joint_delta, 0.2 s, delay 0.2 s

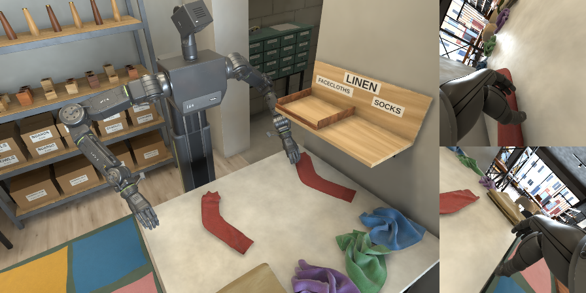R joints -51 83 16 112 31 -10 44, 432 -397 137, 25 7 -97, 93 25 26, 71, tips 12 -3 105, 18 81 105, 3 81 105, -10 81 103, -23 79 90. L joints -34 50 -1 118 21 -37 9, 355 349 34, 11 20 -97, -94 34 -4, 44, tips 12 -11 104, 17 -67 105, 3 -68 105, -11 -68 102, -23 -70 92. Torso joints 781. Base. Camera 1139 -428 907, -73 35 -58, 48 87 -8

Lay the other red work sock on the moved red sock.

R499500501500500500500501t500500500i500500500m500500500r500500500l500501499 L460612514412593612458501t500500500i500500500m500500500r500500500l500501500 B500500500
